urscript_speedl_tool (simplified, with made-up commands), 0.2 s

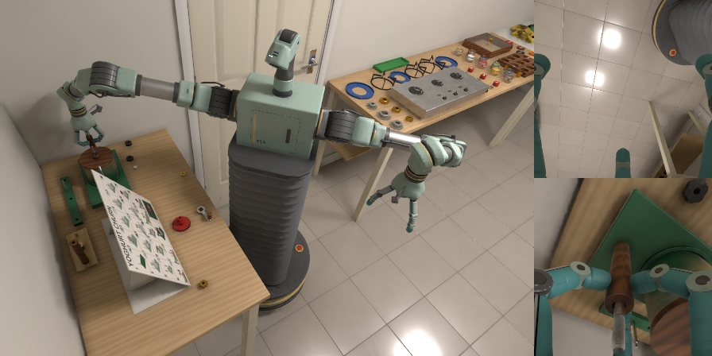R -671 991 1071, 0 100 0, 55 0 -83, 20, tips 0 -21 132, 14 8 132, -14 8 132. L 475 826 660, 0 100 -1, -97 0 23, 142, tips 0 82 147, 71 -41 147, -71 -41 147. Base. Camera 1113, 5 73 68, 100 -7 0

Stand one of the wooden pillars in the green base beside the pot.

right: speedl(in_tool([0.000, 0.000, 0.000, 0.00, 0.00, 0.00]), a=5)
right: rq_move(211)
right: set_thumb([0.000, -0.014, 0.002])
right: set_index([0.013, 0.011, 0.001])
right: set_middle([-0.012, 0.007, 0.002])
left: speedl(in_tool([0.000, 0.000, 0.000, 0.00, 0.00, 0.00]), a=5)
left: rq_move(0)
left: set_thumb([0.000, 0.000, 0.000])
left: set_index([0.000, 0.000, 0.000])
left: set_middle([0.000, 0.000, 0.000])
set_base([0.000, 0.000, 0.00])
